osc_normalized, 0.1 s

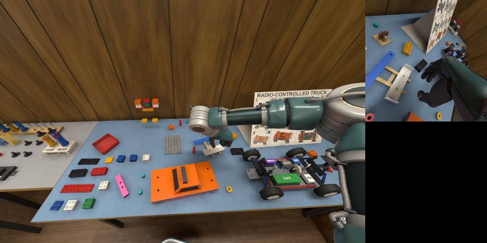R 504 -72 936, 0 -6 -100, 51 -86 5, 27, tips 15 26 124, 24 68 125, 6 69 125, -10 40 66, -21 39 59. Base. Camera 135 15 1391, 72 15 -67, 21 -98 0

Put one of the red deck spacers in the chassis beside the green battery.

[0.009, 0.139, -0.033, 0.009, -0.007, 0.035, 0.40, 0.000, 0.000, 0.000, 0.000, 0.000, 0.000, 0.000, 0.000, 0.000, 0.000, 0.000, 0.000, 0.000, 0.000, 0.000, 0.000, 0.000, 0.000]
